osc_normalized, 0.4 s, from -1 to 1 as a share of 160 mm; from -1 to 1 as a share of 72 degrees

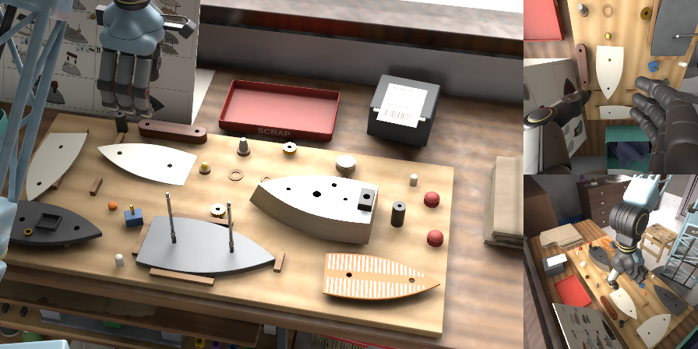R 717 -190 205, 0 4 -100, -94 35 1, 74, tips 0 -50 176, 30 47 178, 0 47 178, -30 47 178. Base. Camera -401 -324 1088, 71 -5 -71, -8 -100 -2

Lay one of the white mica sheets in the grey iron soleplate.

[-0.004, -0.009, -0.537, 0.025, -0.002, 0.007, 0.02, 0.000, 0.000, 0.000, 0.000, 0.000, 0.000, 0.000, 0.000, 0.000, 0.000, 0.000, 0.000, 0.000, 0.000, 0.000]
